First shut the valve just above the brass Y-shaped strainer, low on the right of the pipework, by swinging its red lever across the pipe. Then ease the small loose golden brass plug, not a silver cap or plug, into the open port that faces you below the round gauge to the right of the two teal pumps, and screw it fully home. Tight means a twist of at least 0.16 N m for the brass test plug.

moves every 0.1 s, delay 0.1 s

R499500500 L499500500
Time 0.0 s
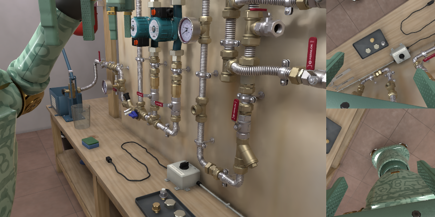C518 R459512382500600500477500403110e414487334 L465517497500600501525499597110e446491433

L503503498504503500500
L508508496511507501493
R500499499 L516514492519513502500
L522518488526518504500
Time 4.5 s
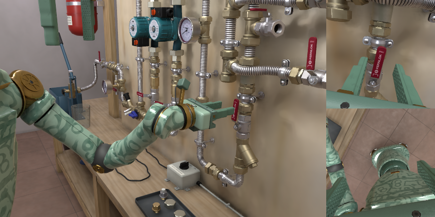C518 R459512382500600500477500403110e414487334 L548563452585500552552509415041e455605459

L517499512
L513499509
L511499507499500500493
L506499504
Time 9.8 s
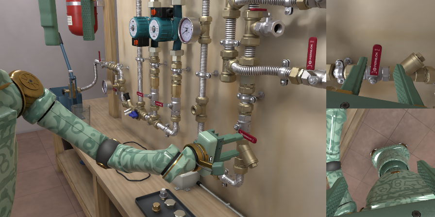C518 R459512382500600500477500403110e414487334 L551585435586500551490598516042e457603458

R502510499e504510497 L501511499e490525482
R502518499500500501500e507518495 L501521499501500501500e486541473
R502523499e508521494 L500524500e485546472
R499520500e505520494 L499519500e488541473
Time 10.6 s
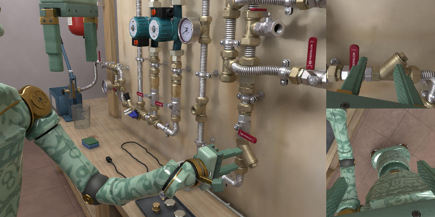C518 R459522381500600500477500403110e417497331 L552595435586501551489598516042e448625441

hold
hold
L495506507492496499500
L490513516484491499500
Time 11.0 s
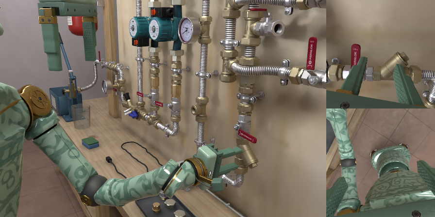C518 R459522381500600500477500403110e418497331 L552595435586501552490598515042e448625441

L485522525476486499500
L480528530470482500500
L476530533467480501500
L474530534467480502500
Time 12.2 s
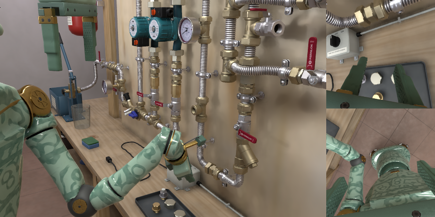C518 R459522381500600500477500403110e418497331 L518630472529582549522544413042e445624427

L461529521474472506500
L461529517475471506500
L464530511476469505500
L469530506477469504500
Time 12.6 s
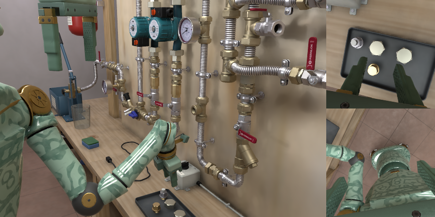C518 R459522381500600500477500403110e418497331 L502643480507597522555515418042e449622427

L477527501482475503500e506495501
L485521498489483502500e503496497
L492512497495491501500
hold
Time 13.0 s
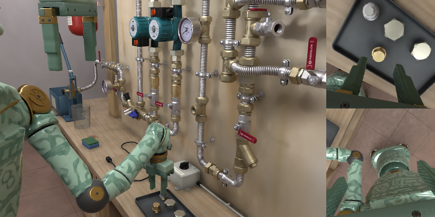C518 R459522381500600500477500403110e418497331 L494653480500600501578501438042e450620427

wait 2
L500499500500500500500
L499500500
L499507500
L499515500499500500497
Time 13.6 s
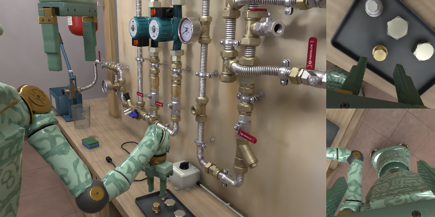C518 R459522381500600500477500403110e418497331 L493654480500600500579500439042e449621427

L499520500
L499521499
L499518499500500500500
L499515500
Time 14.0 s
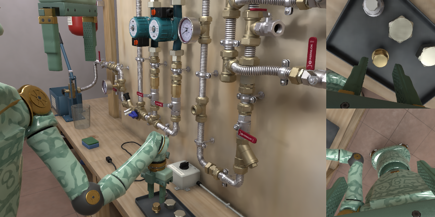C518 R459522381500600500477500403110e418497331 L493663480499600499579500439039e444626430

L499513501
L500510500500501500497
L500505500
L499502500500500500464
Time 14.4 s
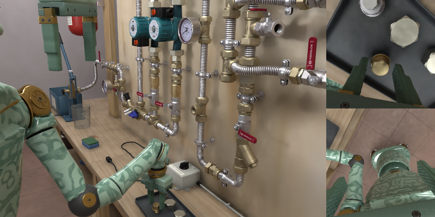C518 R459522381500600500477500403110e418497331 L493667480499600499579500438036e443627432

L499500500
hold
hold
L500498500
L500488500
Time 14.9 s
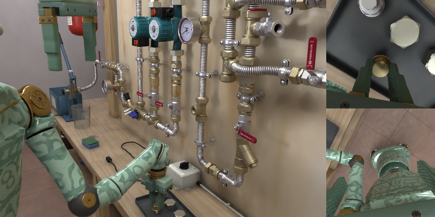C518 R459522381500600500477500403110e418497331 L493668480499600499579500439024e443627431

L500476500
L499470499
L499471500
L500481500
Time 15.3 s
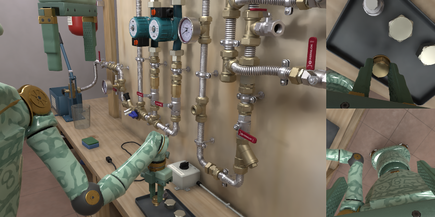C518 R459522381500600500477500403110e418497331 L493657480499600499579500439024e448623428

L500492500
hold
hold
L502490500500491494500
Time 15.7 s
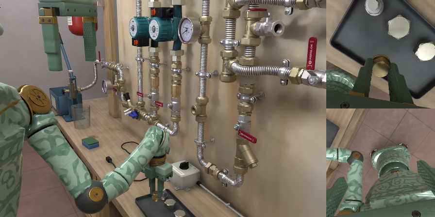C518 R459522381500600500477500403110e418497331 L493655480499600499579500439024e449621428

L506480500500482488500
L514467500500472482500
L521457501501466477500
L528449502503465474500
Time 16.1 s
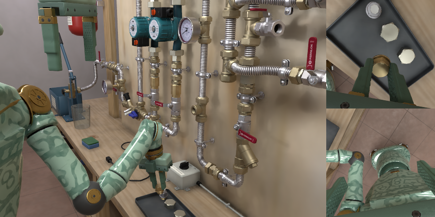C518 R459522381500600500477500403110e418497331 L499643480523597504593480471024e447622427

L532446503505466473500
L534443505507468473500
L533441506508471471500e500501501
L527440508509475470500e496506508
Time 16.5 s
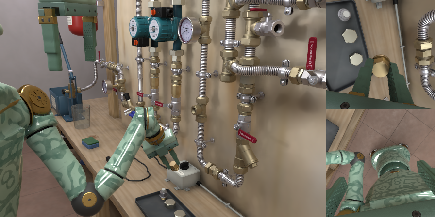C518 R459522381500600500477500403110e418497331 L512620482550581530583445510024e447623427

L519441510509479468500e493508508
L509444513509484467500e487511507
L499448515509489465500e479516509
L491455517508495464500
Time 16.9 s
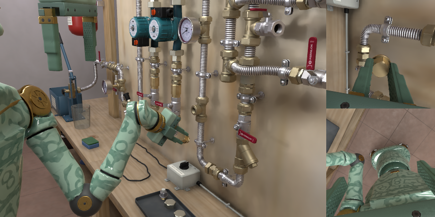C518 R459522381500600500477500403110e418497331 L517597487571547553545413518024e442627430

L488461518505499463500
L492468519502502464500
L498476519500504468500
L503487516499503480500
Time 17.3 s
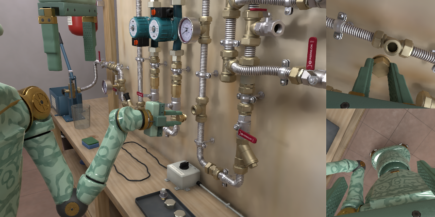C518 R459522381500600500477500403110e418497331 L514583494585506553498401515024e430635438

L506495512500501492500
L505499506
hold
hold
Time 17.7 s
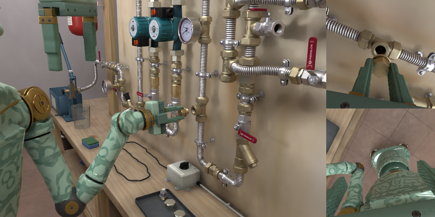C518 R459522381500600500477500403110e418497331 L516582497586500552491402515024e429635440

hold
L503499503
L507500507
L510500510
L510500510500501500500
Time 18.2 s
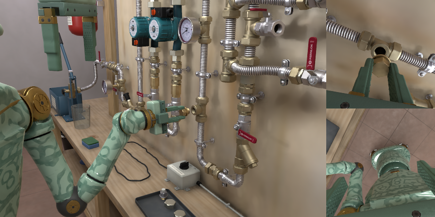C518 R459522381500600500477500403110e418497331 L518582499585500552491402515024e431634442

L509500508
L506500505
L503499502
hold
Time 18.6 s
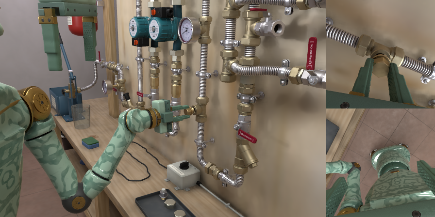C518 R459522381500600500477500403110e418497331 L522583502586500551491402515024e433634445

L499499500
hold
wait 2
L502499501
L504499502
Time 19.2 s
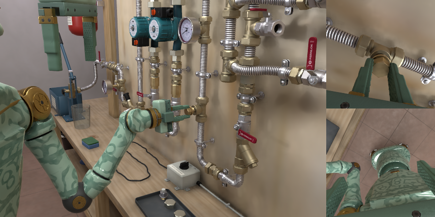C518 R459522381500600500477500403110e418497331 L522582502586500551491401515024e433634445

L504499502
L502500502
hold
hold
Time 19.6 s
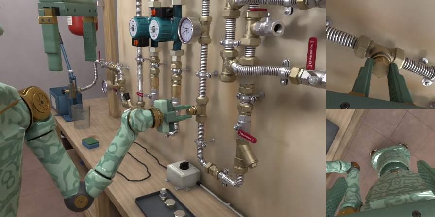C518 R459522381500600500477500403110e418497331 L524583503586500551491401515024e434633446

hold
L501499501
L503499502504500502500
L503499502520500512500
L501499501538499522500
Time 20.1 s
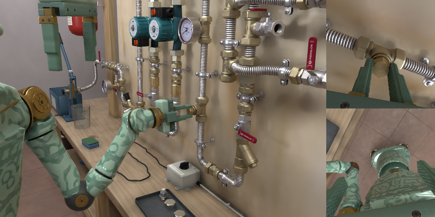C518 R459522381500600500477500403110e418497331 L524582504586500551498400504024e433634450

L501499501548500528500
L502499501550500529500
L502499500550500529500
L502499500550500529500
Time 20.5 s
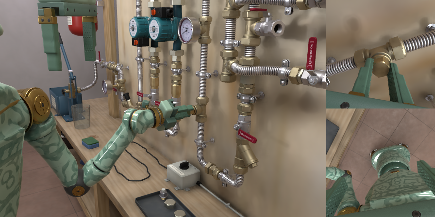C518 R459522381500600500477500403110e418497331 L524582504586500552536427441024e426633472

L502500500550500529500
L502500500550500530500
L502500500550500530500
L502500500550500530500
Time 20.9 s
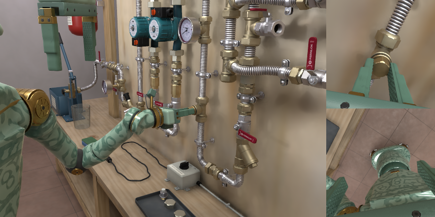C518 R459522382500600500477500403110e418497331 L524582504585500552552502415024e420623494

L502500500550500530500
L502500500550500530500
L502500500550500530500
L502500500550501530500
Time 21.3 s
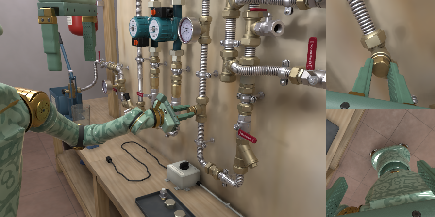C518 R459522381500600500477500403110e418497331 L524582504585500552534575444024e419605511

L502500500550501530500
L502500500550500529500
L502500500550500529500
L502500500550500530500
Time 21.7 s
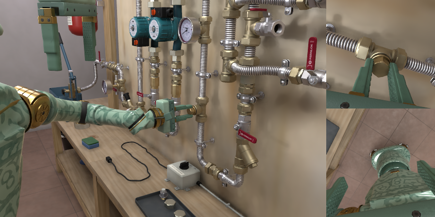C518 R459522382500600500477500403110e418497331 L524582504585500552495599509024e421583521

L502500500550500530500
L502500499550501530500
L502500499550501530500
L502500499550500530500
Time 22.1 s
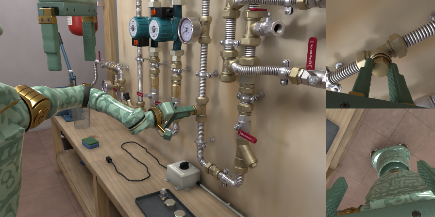C518 R459522382500600500477500403110e418497331 L524582504585500552458559569024e424571523

L502500499550500530500
R500500500 L502500499550501530500
L502500499550501530500
L502500499547501528500
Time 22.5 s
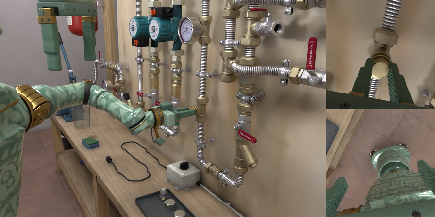C518 R459522382500600500477500403110e418497331 L524582504585500552449480584024e424569523

L502500498530501518500
L502500498512501507500
hold
hold
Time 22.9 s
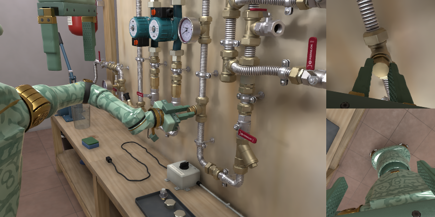C518 R459522382500600500477500403110e418497331 L524582505585500552454452575024e424569523

L502500498500501500520
hold
hold
hold
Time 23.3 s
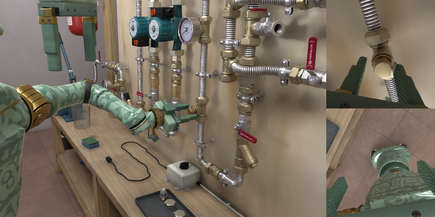C518 R460522381500600500477500403110e418497331 L525583504586500551455451575044e425568523

L499499500497500498500
L498499502481500489500
R500499499 L498499503463500478500
L498499502453500472500e495508501
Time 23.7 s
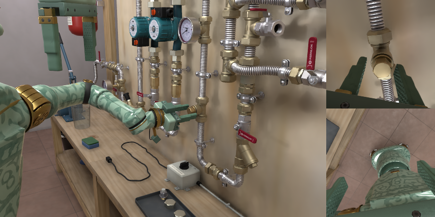C518 R459522382500600500477500403110e418497331 L525582505586500552449480584044e424570523

L499499500451500471500
R499500500 L499499499451500471500
L499499500451500471500
L499500500452500471500
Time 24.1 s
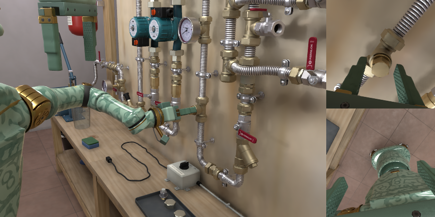C518 R459522382500600500477500403110e418497331 L524582505585500552458559569044e423574523

L500500500452500471500e493532495
L500499500451500471500
L500499500451501471500
L499500500452501471500
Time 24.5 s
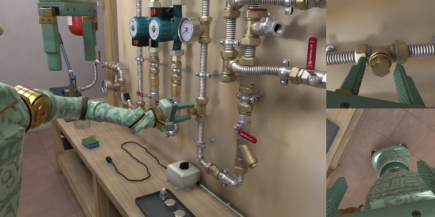C518 R459522382500600500477500403110e418497331 L525582505586501552493599510044e420590519

L499499500452500471500
L499499500452500471500e499548470
L500499500452500471500
L500500500452500471500
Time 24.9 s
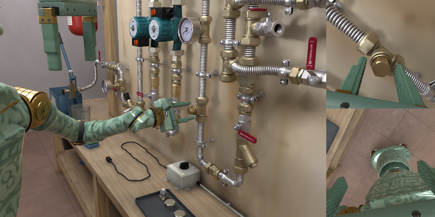C518 R459522382500600500477500403110e418497331 L525582504586501551533577445044e419611506

L499499500452500471500
L499499500452499471500
L499499500452499471500
L499500500452500471500
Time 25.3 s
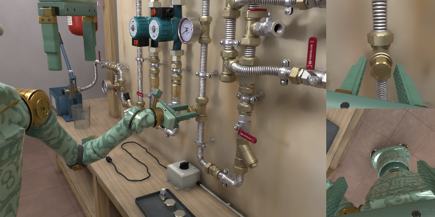C518 R459522382500600500477500403110e418497331 L525582504586501552552505414044e422627487

L499500500455500472500
L499499500468500480500
L500499500482499489460
L499499500493500495460
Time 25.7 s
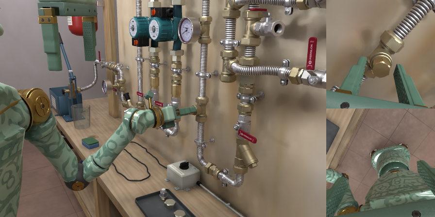C518 R459522381500600500477500403110e418497331 L525582504586500551545451425044e426633471

L499500500498500499460
L499500500500500500490
L499500500504500502490
L499500500520500512490
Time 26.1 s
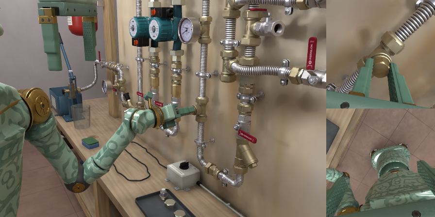C518 R459522381500600500477500403110e418497331 L525582504586500551544450426024e426633471

L500500500537500522500
L500500500546500528500
L499500500548500529500
L499500501549500529500
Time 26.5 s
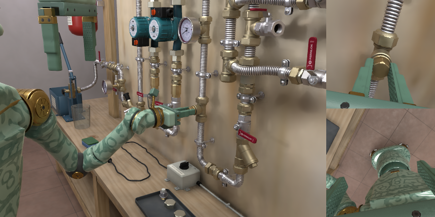C518 R459522381500600500477500403110e418497331 L525582504586500551551518416024e421625491

L499500501548500529500
L499500501548500528500
L499500501548500528500
L499500501548500529500
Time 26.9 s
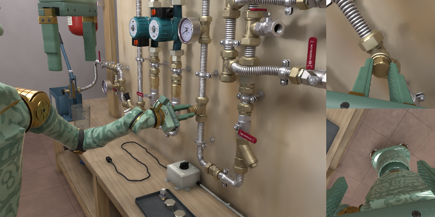C518 R459522381500600501477500403110e418497331 L525582504586500551528584453024e419608509

L499500501548500529500
L499500501549500528500
L499500501549500528500
L499499501548499528500
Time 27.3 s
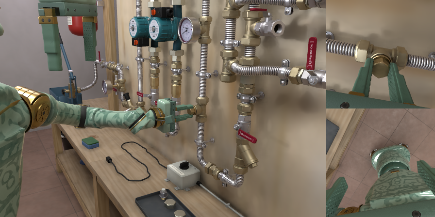C518 R459522381500600500477500403110e418497331 L525582504586500551488597520024e420587520

L499499501548499528500
L499499501548500528500
L499499501548500528500
L499499501549500528500
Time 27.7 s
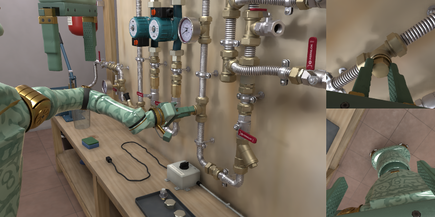C518 R459522381500600500477500403110e418497331 L525582505586500551455550574024e423573523

L499499501549500528500
L499499501548500528500
L499499501547500527500
L499499501539500523500
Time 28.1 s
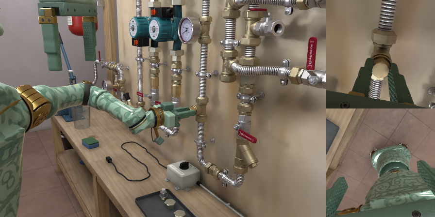C518 R459522381500600500477500403110e418497331 L525582505586500551451473583024e423570523

L499499500530500517500
L499499500517500510500
L499499500507500504490
L499499500502500501490
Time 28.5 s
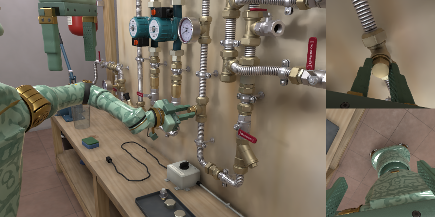C518 R459522382500600500477500403110e418497331 L525582505586500551457445572026e424569523

L499499500501500500490
hold
hold
L499499500501500500519
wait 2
